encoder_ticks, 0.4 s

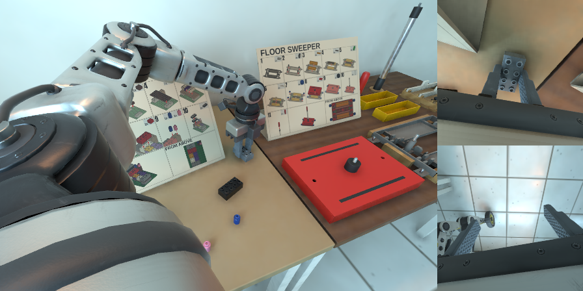R joints 91 1 82 87 89 98 92, 378 -530 184, 0 0 -100, 0 -100 0, 110. L joints 97 66 -122 83 96 -65 107, 446 435 18, 0 0 -100, 100 3 0, 30. Torso joints 348. Base. Head 54 40. Camera 89 69 470, 44 62 -65, 81 -58 0
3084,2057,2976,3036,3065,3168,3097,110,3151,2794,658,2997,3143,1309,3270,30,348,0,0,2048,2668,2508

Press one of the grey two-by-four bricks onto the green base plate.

3084,2056,2976,3037,3065,3169,3097,110,3219,2888,671,3135,3092,1237,3233,0,348,0,0,2048,2668,2508
